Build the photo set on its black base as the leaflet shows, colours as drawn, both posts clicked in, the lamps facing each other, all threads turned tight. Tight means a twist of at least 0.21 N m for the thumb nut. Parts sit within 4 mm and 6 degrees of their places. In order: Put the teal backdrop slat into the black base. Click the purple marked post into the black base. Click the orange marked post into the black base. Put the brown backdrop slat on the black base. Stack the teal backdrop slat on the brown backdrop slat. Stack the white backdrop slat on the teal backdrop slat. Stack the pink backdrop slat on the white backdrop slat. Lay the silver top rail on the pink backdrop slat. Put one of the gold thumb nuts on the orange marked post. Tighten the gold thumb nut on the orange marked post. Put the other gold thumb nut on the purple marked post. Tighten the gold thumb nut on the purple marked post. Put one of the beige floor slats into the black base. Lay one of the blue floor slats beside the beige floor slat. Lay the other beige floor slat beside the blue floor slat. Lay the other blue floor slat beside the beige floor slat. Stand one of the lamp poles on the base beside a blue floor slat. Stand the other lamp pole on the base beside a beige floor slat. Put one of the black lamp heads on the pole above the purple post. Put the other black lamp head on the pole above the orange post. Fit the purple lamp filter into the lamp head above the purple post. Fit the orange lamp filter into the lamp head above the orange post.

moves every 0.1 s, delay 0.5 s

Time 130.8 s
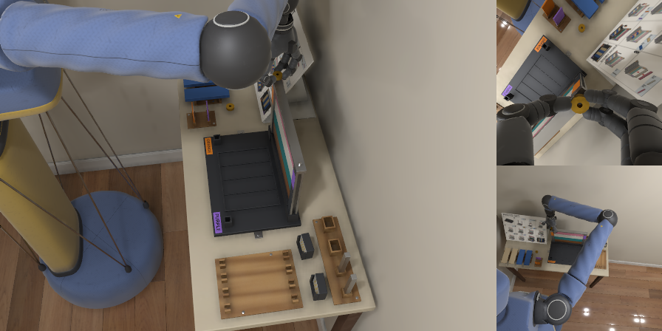C554 R520727494500600500576500565016t500478658i515517660m485516660e490616394

hold
Rt500509495i500492496m500492496
R499499501499498499500t500503499i500497499m500497499e500495501
R499499501499495499500t500499500i500501500m500501500e500488505
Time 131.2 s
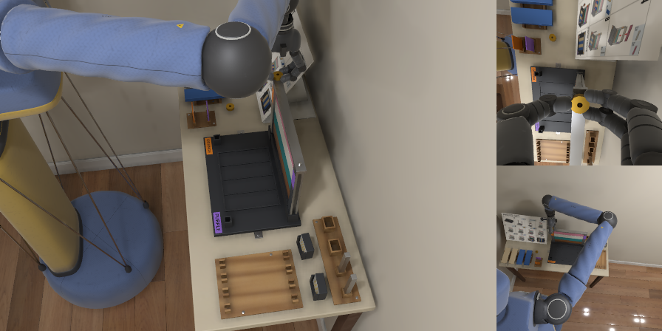C554 R520726494500600500599500511016t500478658i515517660m485516660e490619394

R498499501500486500500t500498500i500502500m500502500
R498499501500475500500t500497500i500503500m500503500
R499496500500465500500t500496500i500504500m500504500
R499492501500457500500t500495500i500507500m500509500e499490502
